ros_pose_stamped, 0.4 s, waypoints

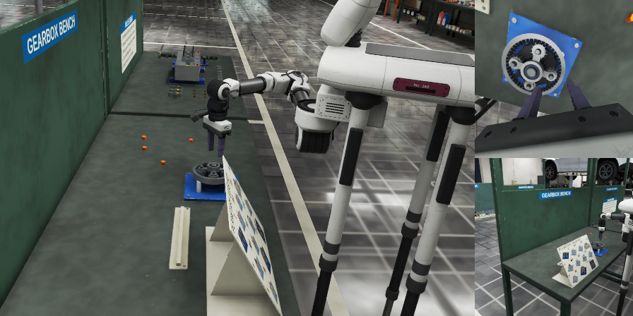R 579 -35 127, 0 0 -100, 80 -60 0, 51. Base. Camera 124 1428 786, 23 -89 -41, -96 -28 7
pose: {position: {x: 0.5794, y: -0.0349, z: 0.1266}, orientation: {x: -0.895, y: -0.446, z: 0.000, w: 0.001}}
gripper: {position: 0.0505}
base: {forward: 0.0000, left: 0.0000, turn_left: 0.000}

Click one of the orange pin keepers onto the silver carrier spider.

pose: {position: {x: 0.5793, y: -0.0353, z: 0.1266}, orientation: {x: -0.895, y: -0.446, z: 0.000, w: 0.001}}
base: {forward: 0.0159, left: -0.0675, turn_left: 0.001}
